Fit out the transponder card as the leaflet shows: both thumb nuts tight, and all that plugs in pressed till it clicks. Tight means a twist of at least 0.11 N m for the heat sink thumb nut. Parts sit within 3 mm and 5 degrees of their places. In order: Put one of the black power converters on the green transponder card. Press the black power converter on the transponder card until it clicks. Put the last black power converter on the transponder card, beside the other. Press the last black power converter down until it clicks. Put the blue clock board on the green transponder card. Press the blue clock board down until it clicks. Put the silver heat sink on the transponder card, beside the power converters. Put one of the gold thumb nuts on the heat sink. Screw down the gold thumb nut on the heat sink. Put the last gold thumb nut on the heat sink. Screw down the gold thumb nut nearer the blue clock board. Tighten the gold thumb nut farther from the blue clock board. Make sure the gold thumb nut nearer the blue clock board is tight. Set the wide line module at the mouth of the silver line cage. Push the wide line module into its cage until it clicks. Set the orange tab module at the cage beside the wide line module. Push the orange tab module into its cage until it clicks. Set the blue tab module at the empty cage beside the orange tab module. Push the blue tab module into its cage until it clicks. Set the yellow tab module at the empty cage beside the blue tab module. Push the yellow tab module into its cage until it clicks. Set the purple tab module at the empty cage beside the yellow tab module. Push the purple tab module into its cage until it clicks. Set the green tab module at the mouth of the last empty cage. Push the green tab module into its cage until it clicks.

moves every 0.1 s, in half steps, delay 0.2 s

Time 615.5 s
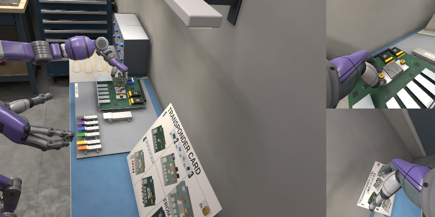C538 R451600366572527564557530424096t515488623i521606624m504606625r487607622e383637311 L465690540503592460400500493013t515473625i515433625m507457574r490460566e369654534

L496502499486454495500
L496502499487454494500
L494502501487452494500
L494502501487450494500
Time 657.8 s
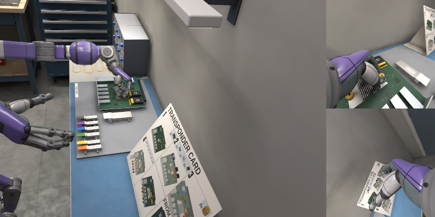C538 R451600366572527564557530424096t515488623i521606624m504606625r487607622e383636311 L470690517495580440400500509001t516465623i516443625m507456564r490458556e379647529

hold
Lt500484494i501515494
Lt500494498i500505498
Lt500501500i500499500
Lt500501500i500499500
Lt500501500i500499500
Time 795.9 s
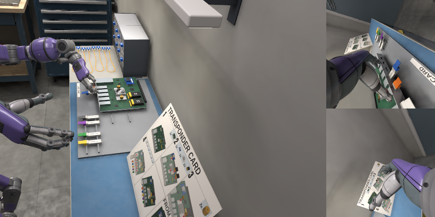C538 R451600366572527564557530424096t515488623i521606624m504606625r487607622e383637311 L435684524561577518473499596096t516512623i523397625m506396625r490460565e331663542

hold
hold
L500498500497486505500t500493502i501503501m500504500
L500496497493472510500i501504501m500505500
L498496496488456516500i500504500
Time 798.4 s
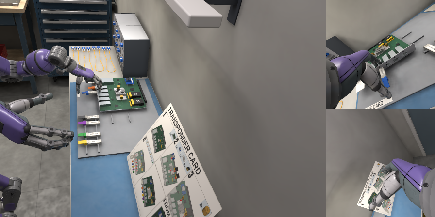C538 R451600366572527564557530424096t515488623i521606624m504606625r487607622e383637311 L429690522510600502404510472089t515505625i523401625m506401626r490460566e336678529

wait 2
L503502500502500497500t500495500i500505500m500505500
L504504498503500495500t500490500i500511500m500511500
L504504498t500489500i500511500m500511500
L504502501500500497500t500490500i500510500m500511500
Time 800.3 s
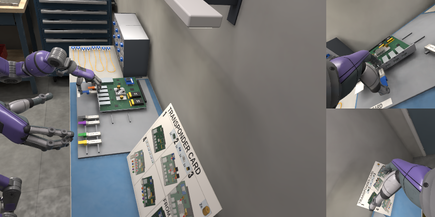C538 R451600366572527564557530424096t515488623i521606624m504606625r487607622e383637311 L430691522513599504405514472066t515495624i523414625m506414625r490460559e335679528

Lr500499498
hold
Lr500499499
Lr500499500
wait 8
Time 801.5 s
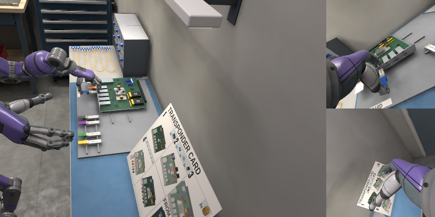C538 R451600366572527564557530424096t515488623i521606624m504606625r487607622e383637311 L430691522513599504405514472066t515495624i524415625m506414625r490457556e335679528

hold
hold
hold
Lt500478499
hold
hold
hold
hold
hold
hold
hold
hold
Li500513500
hold
hold
hold
Li499512499
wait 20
Lm500512499
hold
hold
hold
hold
Lt502460493i499521497m499521496r500500501
Lt505440480i498532493m499531491
Lt506436476i498535492m499534490
Li497535492m499535490r500500499
Lt504442480i497533493m499530492
Lt500496500i500502500m500502501r500502507
Lt500497500
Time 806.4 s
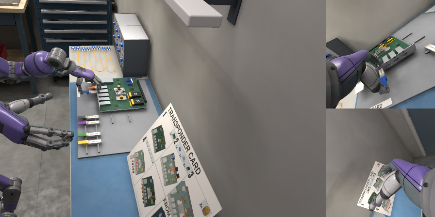C538 R451600366572527564557530424096t515488623i521606624m504606625r487607622e383637311 L430691522514599504405515472063t515493625i524415625m506415625r490457556e334679528

Lr500501507
Li500503500m500503500r500501504
L500502500499500504500t501496500i500504500
L502502501498500506500t501495500m500504500
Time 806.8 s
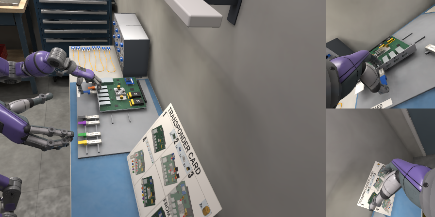C538 R451600366572527564557530424096t515488623i521606624m504606625r487607622e383637311 L431691522514599504405514472063t515492624i524414625m506414625r490459564e335679528

L502500501i500505500
L500500500498500506500m500504501
Lt500493500i499505500m500505501
L500502500
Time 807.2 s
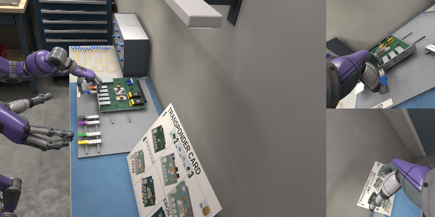C538 R451600366572527564557530424096t515488623i521606624m504606625r487607622e383637311 L431690522512599504405512472063t515493624i524415625m506415625r490460566e336679529

Lt500492499i499506500
Lt500491499m500506500
Li500505500
L500504500498500499500t501472497i499514499m500514497r500499498
L500504500501500496500t504450486i498525496m499525493r500500497
L500504500t507435473i497534492m499533489r500500497
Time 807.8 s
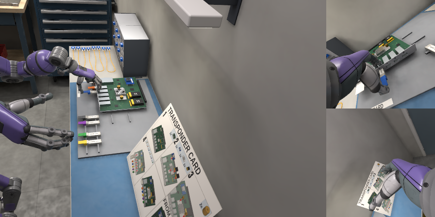C538 R451600366572527564557530424096t515488623i521606624m504606625r487607622e383637311 L431690522511599504405511472063t515493624i524415625m506415626r490460566e336679529

Li497534492r500500497
Lt507436471i497536491m499535488r500500497
Lt506440475i498534492m499532490r500500497
Lt499496500i500504500m500504501r500500505
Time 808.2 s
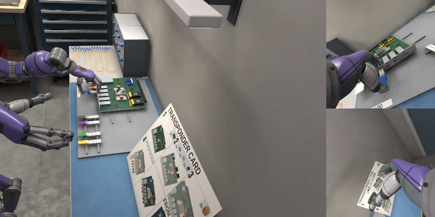C538 R451600366572527564557530424096t515488623i521606624m504606625r487607622e383637311 L431691522513599504405514472059t515490624i523416625m507416625r490460562e335679528

Lt499495500i500505500m499505501
Lt499494500
Lt500491500i500507500m499507500
Lt500488500i500504500m500504500
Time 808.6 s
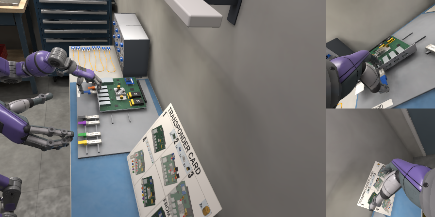C538 R451600366572527564557530424096t515488623i521606624m504606625r487607622e383636311 L431690522513599504405514472062t515493624i524416626m506416626r490460565e335679528

Lt502468495i499513499m500513497r500500498
Lt505447484i498525496m499524493r500500497
Lt508434469i497534491m499534488r500500497
Li497535491r500500497
Lt507436469m499534488r500500497
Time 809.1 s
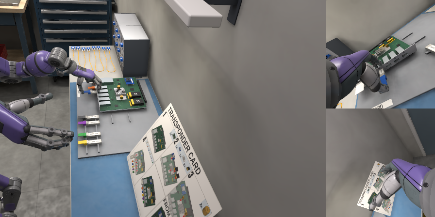C538 R451600366572527564557530424096t515488623i521606624m504606625r487607622e383637311 L431691522513599504405514472058t515489625i524417626m506416625r490460563e335679528

Lt507437471m498533489r500500497
Lt506441475i497530493m498529491r500500497
Lt500495500i499505500m499506501r500500506
Lt500494500i500506500r500501506
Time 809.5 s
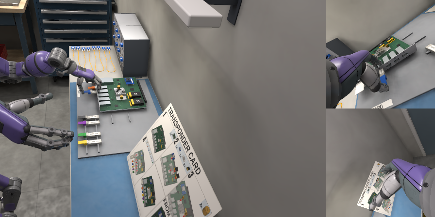C538 R451600366572527564557530424096t515488623i521606624m504606625r487607622e383637311 L431691522514599504405514472058t515489625i524417625m506417625r490460560e335679528

Lt500492499i500508499m500508500r500500506
Lt500489499i500509500m500509500
Lt500487498i499510499m500509499
Lt500485499i499510499m500510499
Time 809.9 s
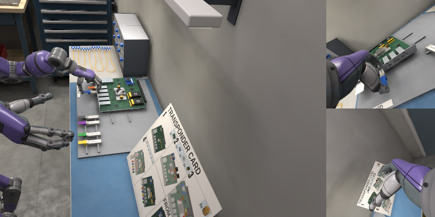C538 R451600366572527564557530424096t515488623i521606624m504606625r487607622e383637311 L431690522513599504405514472061t515493624i524417626m506417626r490460566e335679528

Lt500484499i499511499m500511499
Lt500482499i499512499m500512499
Lt500481499
Lt500479499i499513499m500513499
Lt500478498i499514499m500514499
Lt500476497i499515498m500515498
Lt500475497
Lt500474497i499516498m500516498
Lt500472496i498516497m499517497
Lt500471496i498517497
Lt501470495i498518497m499518497
Lt501468494m500519496
Lt501467494i498519497
Lt501466494m500520496
Lt501465494i498520497
Lt501464493i498521496m499521495
Lm499522495
Li498522496
Lt501463493m499523495
Li498523496
Lt501463492m499524494
Lt501462492i498524495
Li498525495m500525494
hold
Lm499526493
Lt501472496i499514498m499514497r500500499
Lt504458490i498519497m499520495r500500497
Lt507439476i497530493m499529490
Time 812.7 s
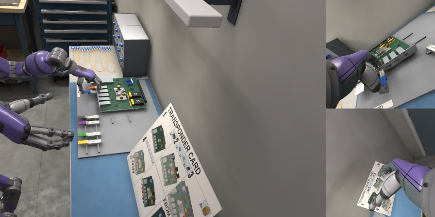C538 R451600366572527564557530424096t515488623i521606624m504606625r487607622e383637311 L431690522514599505405515472059t514492624i524419625m506418625r490460566e335679528

Lt508433468i497535490m499534487r500500497
Lt508434469r500500497
Li498536490r500500497
Lt507436471i497534491m499533488r500500497
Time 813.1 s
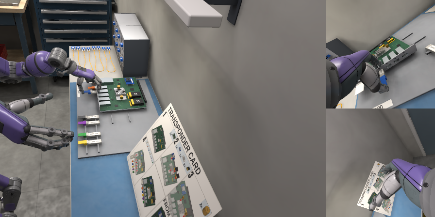C538 R451600366572527564557530424096t515488623i521606624m504606625r487607622e383637311 L431691522514599505405515472057t515490624i523418625m506418625r490460562e335679528

Lt506440475i497531492m499530490r500500497
Lt500491500i500506500m500506500r500500506
Lt500490500i501507500m500507500r500501506
Lt500489499i500509500m500509500r500500506
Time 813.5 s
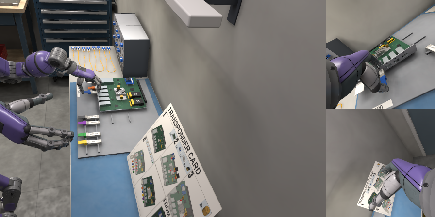C538 R451600366572527564557530424096t515488623i521606624m504606625r487607622e383637311 L431691522514599505405515472058t515491625i523417625m506417625r490460560e335679528

Lt500485499i500511500m500510500
Lt501483498i499512499m500511499
Lt501482498i499513498m500512499
Lt501480498i499514498m500513498
Lt500478498i499514498m499514498
Lt500476497i499515498m499515498
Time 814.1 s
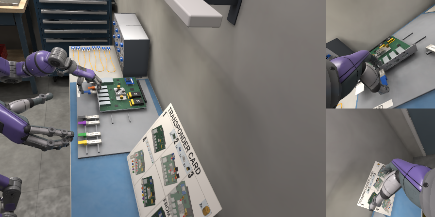C538 R451600366572527564557530424096t515488623i521606624m504606625r487607622e383637311 L431690522514599505405515472059t515492624i524418626m506418626r490460566e335679528

Lt500475497i498516498m499516498
Lt501473497i498517498m499517498
Lt501471496i498518497m499518497
Lt501470496i499519497m500519497
Lt501468495i499520497m500520497
Lt501466494i498521496m499521496
Lt501465494m499522496
Lt501463493i497522496m499522495
Li498523496m499523495
Lt502462492i498524495m499524494
Lm499525494
Lt501461492i498525495
Li498526494m499526493
Lt501460491i498527494m499527493
Lm499527492
Li497528494m499528492
Li497529493
Lt501459490m499529491
Li497530493m499530491
Li497530492
Lt502470496i498515498m500516496r500500499
Lt504454489i498521496m500521494r500500497
Lt507437475i497531492m499530489
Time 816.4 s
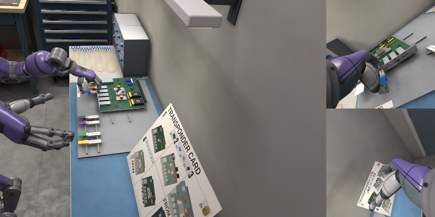C538 R451600366572527564557530424096t515488623i521606624m504606625r487607622e383637311 L432690522514599505405515472058t514493624i524420626m506420626r490460566e335679528

Lt508432468i497536489m499534486r500500497
Lt508434469r500500497
Lr500500497
Lr500500497
Lt507435470i496535490m497533488r500500497
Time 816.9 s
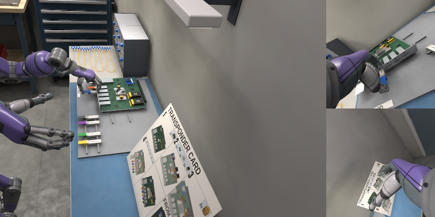C538 R451600367572527564557530424096t515488623i521606624m504606625r487607622e383637311 L431691523514599505405515472057t515491625i524419626m508419625r490460562e335679528

Lt506438474i496532491m497531489
Lt505443479i497529493m498528491r500499498
Lt505446482i498528494m500526492r500499498
Lt504450485i499525495m500525493
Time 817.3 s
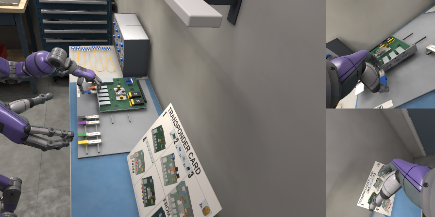C538 R451600366572527564557530424096t515488623i521606624m504606625r487607622e383637311 L431691522514599505405515472057t514491625i523419626m506419625r490460558e335679528

Lt504454487m499523494r500499499
Lt503456488i498524495r500499499
Lm499522494r500498499
Lt504450484i498528494m499527492
L499502502t505443478i498532492m499530490
L499502502498500506500t506439473i497535490m499533488
Lt507438473m499534488
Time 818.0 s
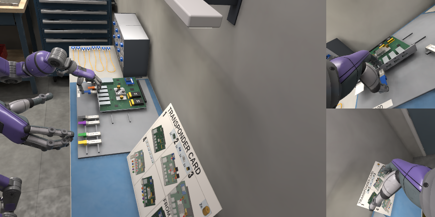C538 R451600366572527564557530424096t515488623i521606624m504606625r487607622e383637311 L431691522514599504405515472057t515490624i524418626m506418625r490457556e335679528

Lm499533488
Lt506439474i497534491m499532489
Lt505442477i497532492m499531490
Lt505445480i497530493m499528492
Lt504448482i498528493m499527492
Lt504446481i498530493m499529491
L497502500498500503500t506437472i497535490m499534488
Lt507435469i496536489m498535487
Li496537489
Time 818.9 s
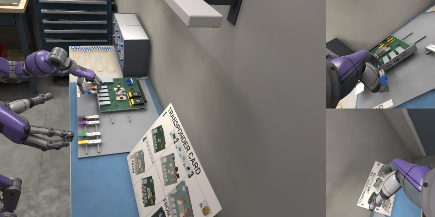C538 R451600366572527564557530424096t515488623i521606624m504606625r487607622e383637311 L431691523513599504405514472057t515491624i525418625m507418625r490457556e335679528

hold
Lt508435469m500535487
hold
hold
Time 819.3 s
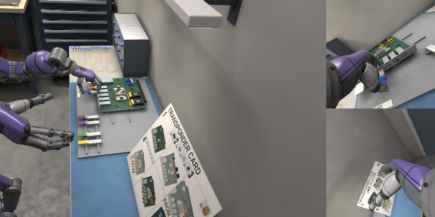C538 R451600366572527564557530424096t515488623i521606624m504606625r487607622e383637311 L431691522514599504405514472057t514490624i524418625m505418625r490457556e335679528

hold
hold
hold
hold
hold
hold
hold
hold
hold
hold
hold
Lm499535488
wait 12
Lm499534488
Lt506440475i496533491m499531490r499499499
Lt507436470i496536489m499534488r499500499
Lt507435469i496537489
Lm500535488r500500501
Lt508435469
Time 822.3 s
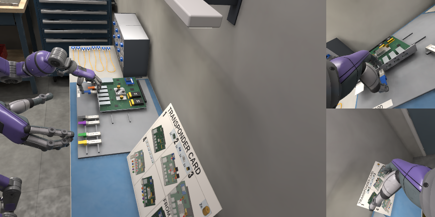C538 R451600366572527564557530424096t515488623i521606624m504606625r487607622e383637311 L431691523513599504405514472057t515490624i524418625m507418625r489456556e335679528

hold
hold
Lt507435469r500501500
hold
hold
hold
hold
hold
hold
hold
hold
hold
hold
hold
hold
hold
hold
hold
hold
hold
hold
hold
hold
Lt508435469
hold
hold
hold
hold
hold
hold
hold
L498502499
hold
Li497536489
hold
hold
hold
hold
hold
hold
Lm497534489
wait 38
L502502501
L504502501
L506504502m498534490
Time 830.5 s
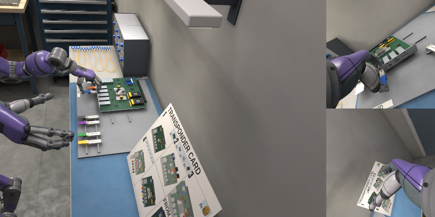C538 R451600366572527564557530424096t515488623i521606624m504606625r487607622e383637311 L431691523513599504405514472057t515491624i525419625m507419625r489457556e336679528

L508504503t508434468m498533490
L509504504i496534490
L510504503i496533490m498530490
Li496531490m498529491
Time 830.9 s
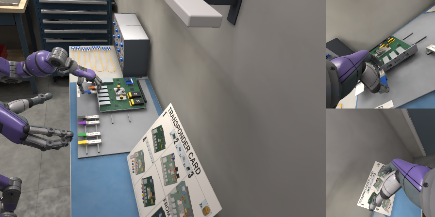C538 R451600366572526564557530424096t515488623i521606624m504606625r487607622e383637311 L432690523513599504405514472057t515493624i525421625m507421625r489457556e336679528

Li497531491m498528492
hold
hold
Li496530491
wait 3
Li498531491m499527492
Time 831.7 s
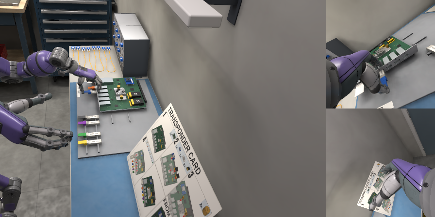C538 R451599366572526564557530424096t515488623i521606624m504606625r487607622e383637311 L432690523513599504405514473057t515495624i524422625m506422625r489457556e337679528

hold
hold
Li496530491
hold
hold
Li498531491
hold
hold
hold
Lt508431469i496530491
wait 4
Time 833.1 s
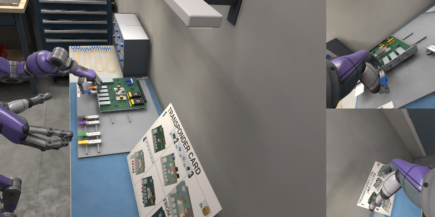C538 R451599366572526564557530424096t515488623i521606624m504606625r487607622e383637311 L432690523513599504405514473057t515494624i524422625m505422625r489457556e337679528

hold
Lt507431469i498531491
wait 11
L497504500t506436476i497526493m500523494
L491502499t501471496i499511498m500510498
L491502499t500501500i500501500m500501500
L494502498t500503500i500501500m499501500
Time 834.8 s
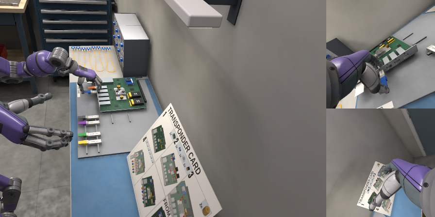C538 R451600366572527564557530424096t515488623i521606624m504606625r487607622e383637311 L432690523513599504405514472057t515493624i525421625m506421625r489457556e336679528

L496502499498500506500t500504500i500501500m499501500
L496502499497500508500t500503500i500501500m499501500
Lt500504499i500499500m499500500
L497504498499500504500t500504500i499494500m500494500r500502505
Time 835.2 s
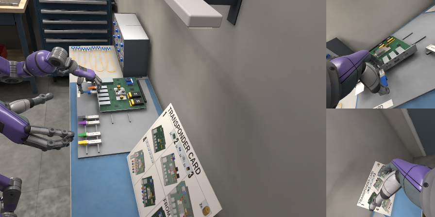C538 R451600366572527564557530424096t515488623i521606624m504606625r487607622e383637311 L431690522511599504405512472065t515496624i525416625m506416625r489457556e337679529

Lt500505500i499488500m500487500r501503506
Lt500502500i498487499m500486499r501503507
Lt500499501i499495500m500488500r500501505
L502502501i500503500m501493500r500500504
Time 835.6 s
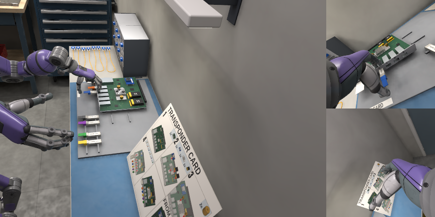C538 R451600366572527564557530424096t515488623i521606624m504606625r487607622e383637311 L430690522509600503405510472079t514502624i524407626m506408625r490460561e337678529

Lt500498500
Lm501500500
L500500500m500503500
Li500502500m500506500
